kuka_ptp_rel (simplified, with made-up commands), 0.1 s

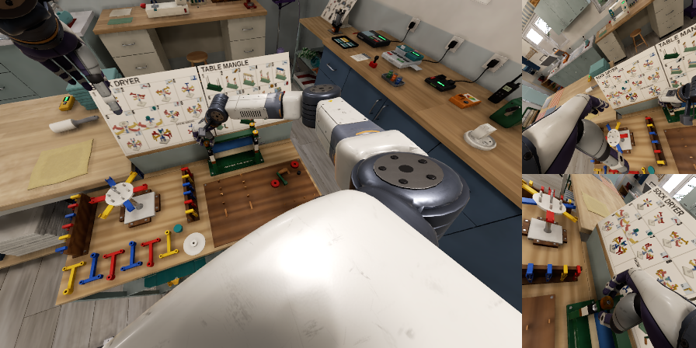R joints 68 40 -85 77 68 -41 12, 665 -187 213, 0 0 -100, 87 50 0, 30, tips 14 23 124, 24 68 126, 7 69 125, -10 42 57, -22 41 52. L joints 105 18 -78 94 69 -96 73, 563 -5 568, 0 0 -100, -100 0 0, 96, tips 15 12 123, 21 -106 124, 4 -106 125, -13 -107 122, -28 -104 102. Torso joints 911. Base. Head -39 57. Camera 105 -44 782, 42 -34 -84, -63 -78 0

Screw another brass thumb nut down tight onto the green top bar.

R: PTP_REL {A1 -0.01, A2 -0.03, A3 0.00, A4 -0.07, A5 0.04, A6 0.01, A7 -0.05}
R: GRIP(30.0)
R: SET_little({little_x -0.2, little_y 1.3, little_z 2.3})
L: PTP_REL {A1 -0.01, A2 -0.01, A3 -0.01, A4 -0.05, A5 -0.01, A6 0.02, A7 -0.03}
